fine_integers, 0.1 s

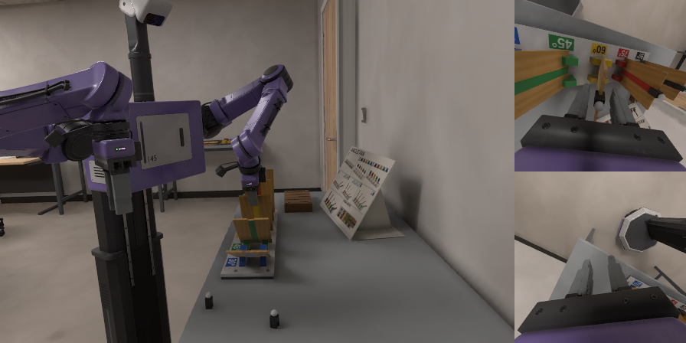R 371 -339 300, 0 0 -100, -94 33 0, 30. L 306 184 176, -25 46 -85, -42 74 52, 38. Base. Camera 940 -719 472, -55 81 -19, 83 55 -5
37142,-33908,29977,-18142,25602,22,2996,30593,18416,17581,7312,-28088,-7923,3823,0,0,0

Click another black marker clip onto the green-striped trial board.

37132,-33979,29961,-18140,25600,24,2996,30587,18337,17616,7316,-28084,-7937,3823,6,0,0
